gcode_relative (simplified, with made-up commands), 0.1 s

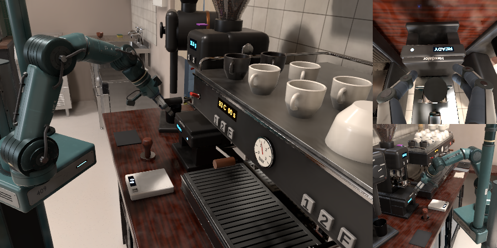R 336 347 127, 42 44 -79, -73 69 0, 56, tips 0 -36 122, 10 35 123, -10 35 123. Camera 773 -466 501, -37 83 -42, 91 42 3

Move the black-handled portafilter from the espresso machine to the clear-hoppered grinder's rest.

G91 G1 X-12.7 Y-12.1 Z6.5 A0.0 B0.0 C0.0 S56.3
